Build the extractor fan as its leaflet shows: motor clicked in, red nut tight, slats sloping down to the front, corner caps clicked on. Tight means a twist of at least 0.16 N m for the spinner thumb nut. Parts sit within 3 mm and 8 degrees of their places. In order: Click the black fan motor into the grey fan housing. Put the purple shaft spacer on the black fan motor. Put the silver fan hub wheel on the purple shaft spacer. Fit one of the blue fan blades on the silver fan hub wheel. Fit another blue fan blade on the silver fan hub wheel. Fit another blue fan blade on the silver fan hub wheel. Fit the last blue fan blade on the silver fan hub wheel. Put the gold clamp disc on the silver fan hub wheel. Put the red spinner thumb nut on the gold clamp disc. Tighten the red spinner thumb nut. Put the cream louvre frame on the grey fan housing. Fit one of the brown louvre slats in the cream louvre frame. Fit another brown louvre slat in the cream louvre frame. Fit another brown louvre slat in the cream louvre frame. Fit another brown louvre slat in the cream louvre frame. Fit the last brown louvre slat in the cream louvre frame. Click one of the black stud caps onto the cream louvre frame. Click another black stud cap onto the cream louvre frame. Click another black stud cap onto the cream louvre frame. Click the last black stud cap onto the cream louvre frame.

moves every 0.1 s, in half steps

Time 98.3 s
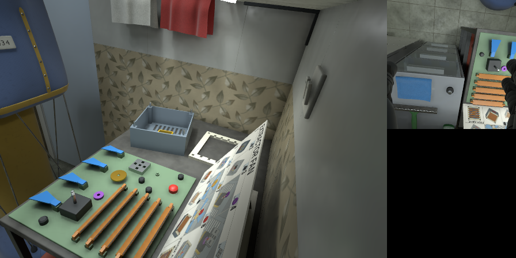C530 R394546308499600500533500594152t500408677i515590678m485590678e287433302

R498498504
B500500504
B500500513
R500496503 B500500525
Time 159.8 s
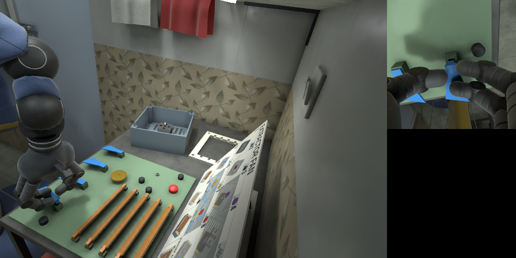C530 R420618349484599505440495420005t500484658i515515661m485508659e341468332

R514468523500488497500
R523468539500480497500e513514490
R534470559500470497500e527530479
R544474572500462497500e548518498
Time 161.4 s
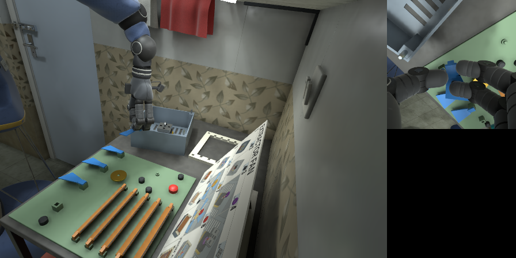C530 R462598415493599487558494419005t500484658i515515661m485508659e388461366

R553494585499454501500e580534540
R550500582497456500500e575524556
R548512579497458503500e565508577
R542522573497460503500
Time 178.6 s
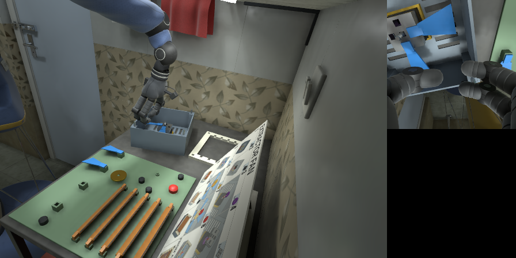C530 R465602436476597505457494410022t500477659i515522660m485521660e405479363

R449482427497508497500e426446477
R448494422497510497500e432476457
R445506417497510497500e436502439
R444520412497510497500e438512435
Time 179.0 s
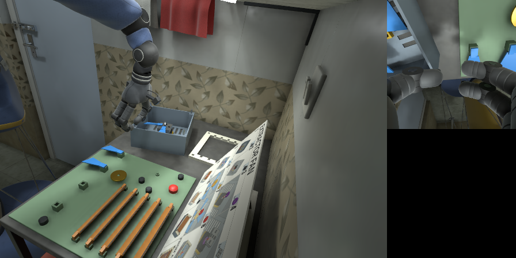C530 R453601416480598505449494414022t500477659i515522660m485521660e388472352

R444528412497510497500e438514440
R447536418497510497500e442514448
R447542424496510496500
R452542432496508496500
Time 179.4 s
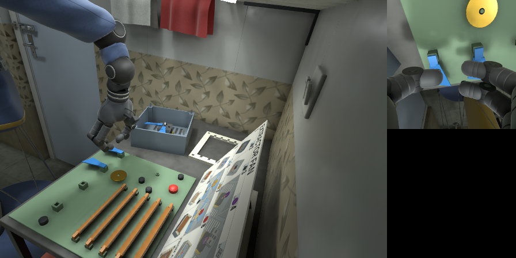C530 R442610398483598506443495418022t500477659i515522660m485521660e373475339

R460536441497506497500
R471526455499506499500
R479516473499504499500
R489506486
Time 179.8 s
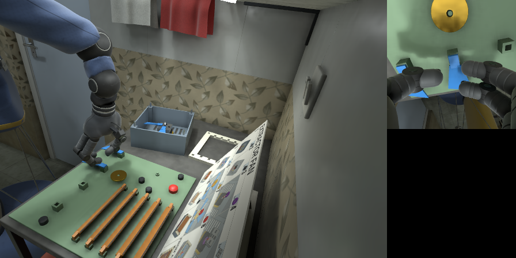C530 R436616389485599506440495420022t500477659i515522660m485521660e366476334

R494502494
hold
hold
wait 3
R497496503
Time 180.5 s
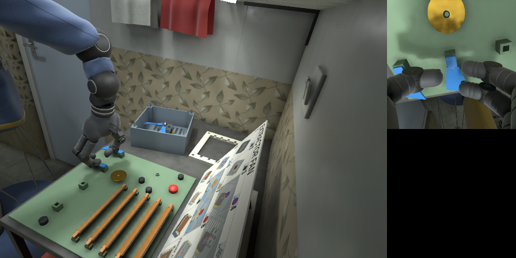C530 R436617389484599505440495420022t500477659i515522660m485521660e365476334

hold
hold
R497498500
R497504500
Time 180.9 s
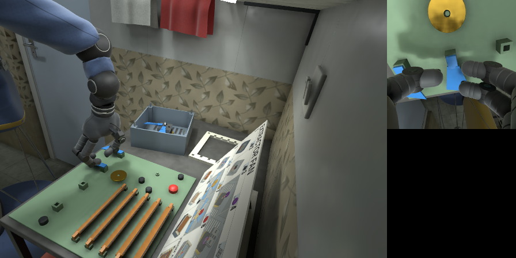C530 R436617389484599505440495420022t500477659i515522660m485521660e365476334

R497512500
R497522500
R499526501
R499518501
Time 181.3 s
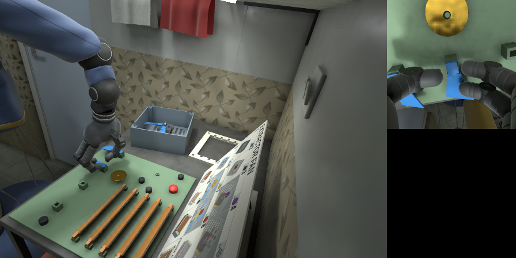C530 R436622389484599506440495420022t500477659i515522660m485521660e368479333

R497508500
R497502500
hold
Rt500506500i500495500m500497501
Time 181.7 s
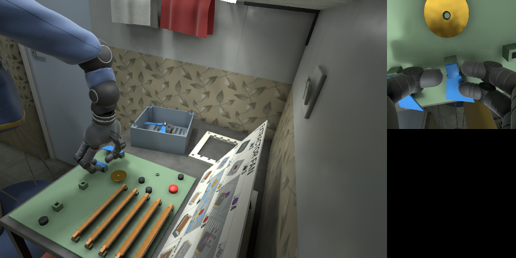C530 R436623389484599505440495420022t500477659i515522660m485521659e369480333

Rt500507500m500496501
Ri500495500
Rt500504500i500494500m500496501
Rt500503500i500495500m500496501
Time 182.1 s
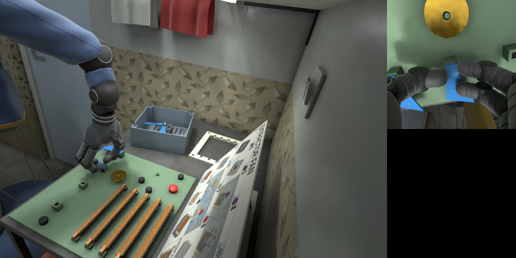C530 R436623389484599505440495420009t500484659i515515661m485516659e369480333

Rt500498500i500495500m500496501
Ri500499499m500496500
Rm500495500
Rm500496501
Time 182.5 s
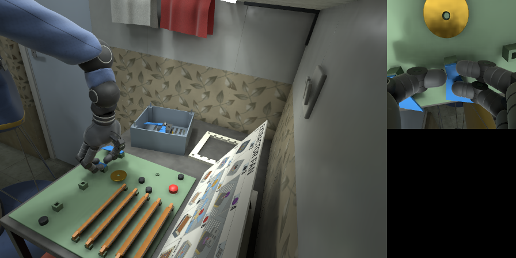C530 R436623389484599505440495420008t500482659i515515661m485511659e369480333

Rm500496501
Rt500502499i500498499m500501500
Rt500504498i500497498m500501499
Rt500504498i500496498m500500499
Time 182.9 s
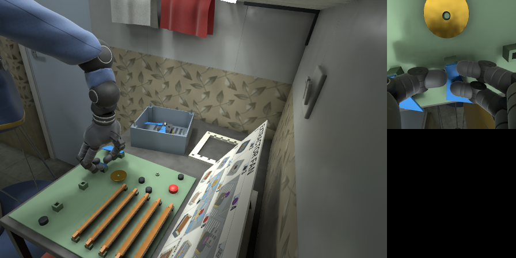C530 R436623389484599505440495420006t500484658i515515660m485509659e369480333

hold
Rt500503499
Ri500495498
hold
Rm500499500
Rt500503499
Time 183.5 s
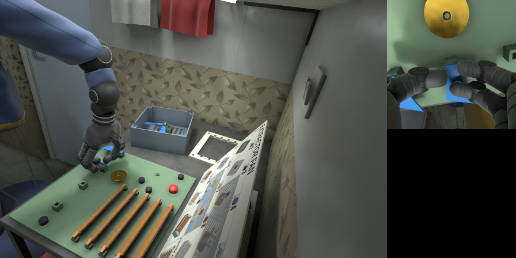C530 R436623389484599505440495420005t500484658i515515661m485508659e369480333

hold
hold
R497494500
R497490500
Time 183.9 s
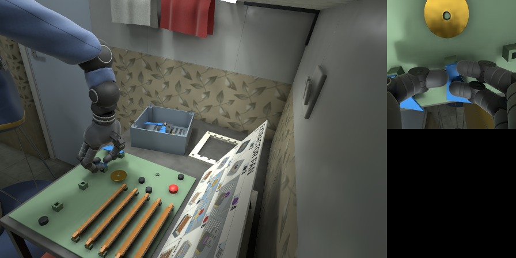C530 R436622389484599505440495420005t500484659i515515661m485508659e368480333

R496486501
R496482501
R499476501
R500470503500502500500
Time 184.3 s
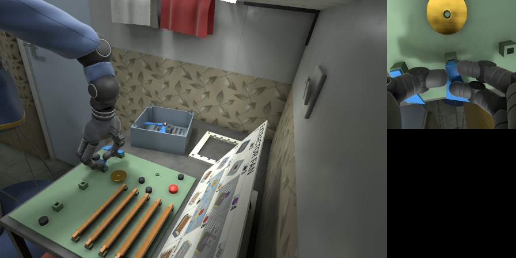C530 R436619389485599505440495420005t500484659i515515661m485508659e367478334

R501466507500504500500
R508460517500510500500
R516452529499516499500
R529444545499524499500
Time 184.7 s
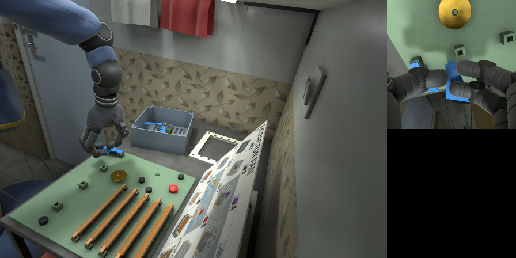C530 R440609394486599506432495427005t500484659i515515661m485508659e365475335

R537440556500532497500
R541442563500536497500
R546442569500540497500
R549450575501542499500
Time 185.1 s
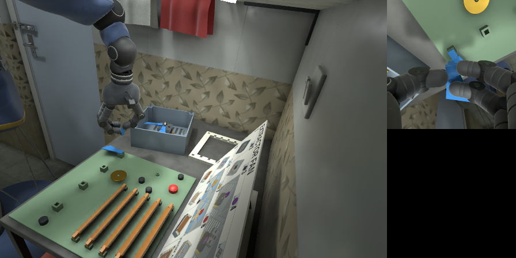C530 R450597409490599509414496450005t500484659i515515661m485508659e371475338

R550462576501544499500
R552478578501546499500
R555492583504546499500
R556504585504548499500
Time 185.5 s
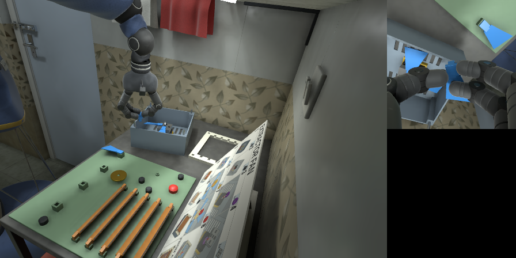C530 R462594427495599513402497483005t500484659i515515661m485508659e384480342

R556512582504548499500t500504498i500494498
R555516583504548499500e570532533
R555518583504548499500
R550526579506544497500
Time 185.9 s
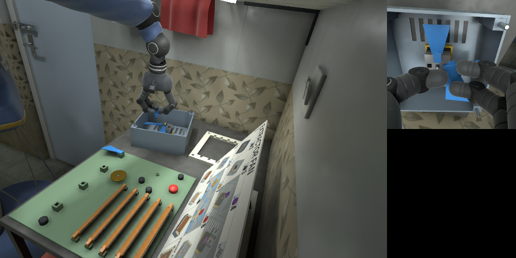C530 R474597443499599515401496515005t500484659i515515661m485508659e401485352

R545532568507538499500
R536536552507530499500
R525538537504522499500
R512534522503512497500
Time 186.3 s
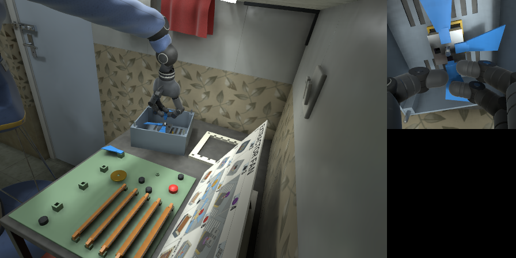C530 R483607456502598517408495540005t500484659i515515661m485508659e411490359

R504526510503506497500
R500514503
R497504500
R497500500
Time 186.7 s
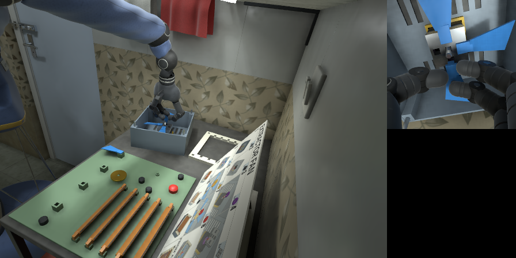C530 R483610457503598519409495541005t500484659i515515661m485508659e413493359

hold
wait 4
R496496498
hold
hold
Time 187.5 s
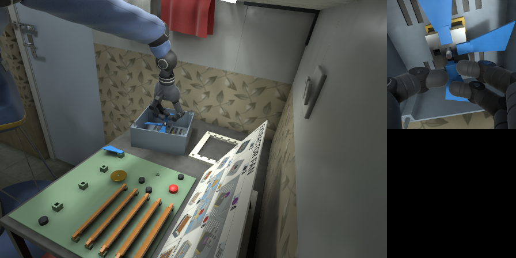C530 R483611457504598519409496541005t500484659i515515661m485508659e413493358

hold
R497498500
R499500501500498500500
R499504501
R499506501500498503500
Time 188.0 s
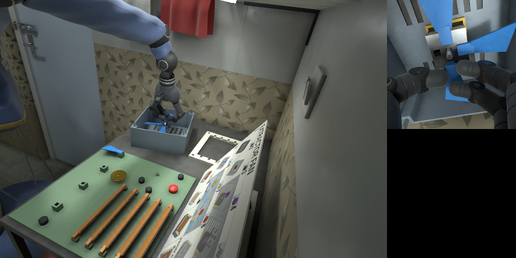C530 R483612457503598519408495540005t500484659i515515661m485508659e413494359

R497508500
R497508500501498501500
R497508500
R497508500503498500500
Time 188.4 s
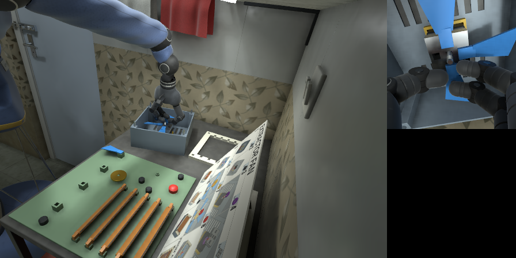C530 R483614457501598519408493539005t500484659i515515661m485508659e414495359

R497506500
R497504500501500501500
R497502500
hold
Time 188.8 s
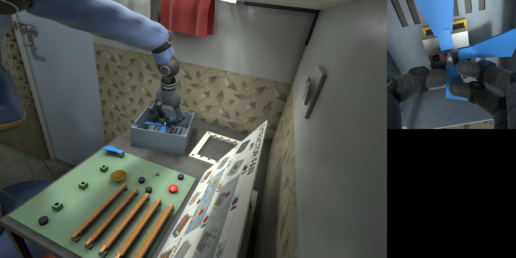C530 R483615457500598520408492538005t500484659i515515661m485508659e415496359

hold
Rt500502499i500497499
R497498500t500500499i500499500
Rt500498500i500502500m500502500
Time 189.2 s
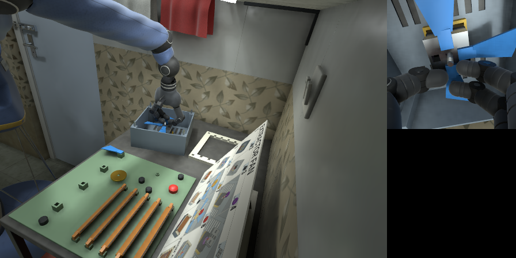C530 R483615457500598520408492538005t500484659i515515661m485508659e415496359

R497496500t500497500i500503500m500503500
R497494500t500495500i500505500m500505500
R497492500i500505500m500509500
R494484500500498500500t500498500i500503500m500508501
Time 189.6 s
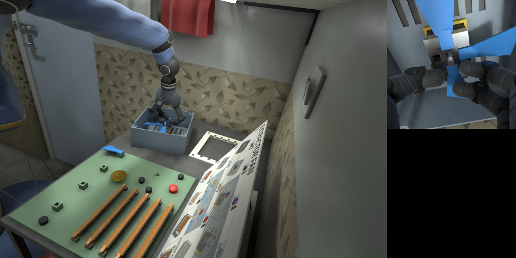C530 R483615457500598520408492538015t500480658i515520661m485514659e415496358

R490474496500496500500i500500499
R483464485499488499500i500498499
R474456472497478497500t500497500i500501499m500504500
R463450458497466497500
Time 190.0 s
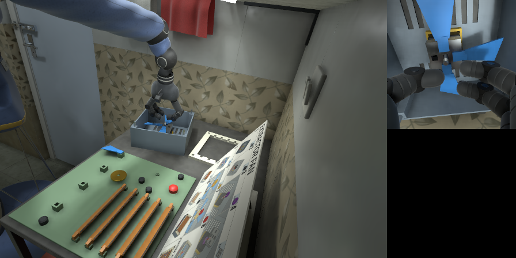C530 R480608453499598520405493529017t500479659i515519660m485518660e410493356

R452454444494456497500t500498500m500503500
R441462432494446497500
R437468428493440498500
R433480423494436500500e441456482
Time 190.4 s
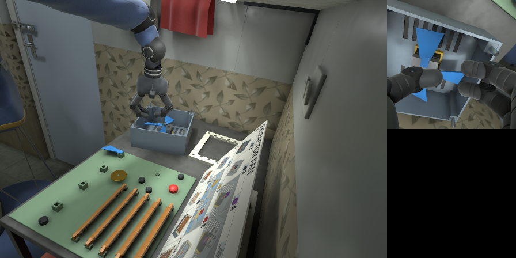C530 R467599437494599515401497484022t500477659i515521660m485521660e397486348

R433490423494436500500
R434504422496438501500
R434516422497438503500
R438530429497444503500
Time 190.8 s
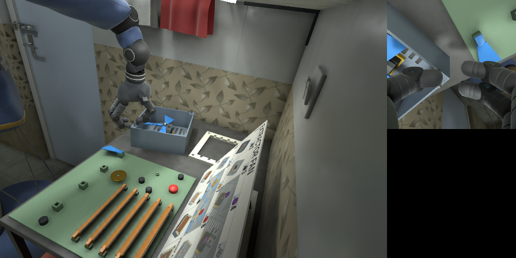C530 R453602420488599510419496441022t500477659i515521660m485521660e384478343

R448542439499452501500
R460550455499462501500
R471550467499472501500
R481542480499484501500
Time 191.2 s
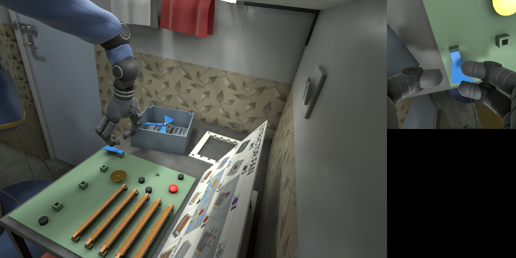C530 R445613410485599506438495422022t500477659i515521660m485521660e380478341

R488530490499492501500
R494514497
R497504500
R497500500
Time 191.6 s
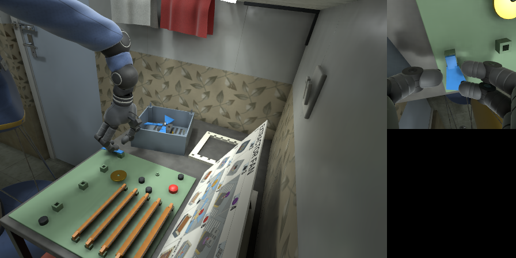C530 R444617409485599505439495421022t500477659i515521660m485521660e381479341

hold
hold
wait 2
R496504501
R496512501
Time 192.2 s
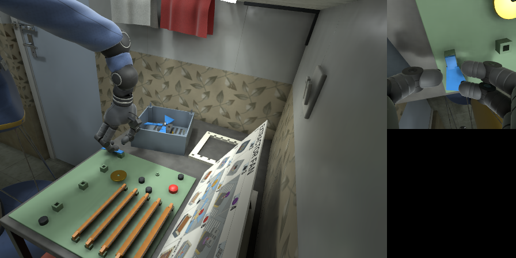C530 R444617409485599505439495421022t500477659i515521660m485521660e382480340

R499522501
R499526501
R497518500
R497508500
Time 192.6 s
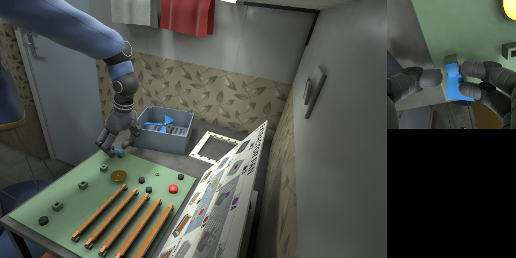C530 R444623409484599505439495421022t500477659i515521660m485521660e384483340

hold
Rm500501501
Rt500505500i500496500m500497501
Rt500506500i500495500m500496501
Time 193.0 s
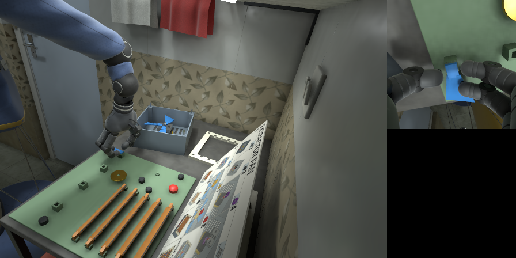C530 R444623409484599505439495421018t500479659i515520660m485520659e385483340

Ri500495500
Rt500504500i500495500m500496501
Ri500495500m500496501
Rt500503500i500495500m500496501
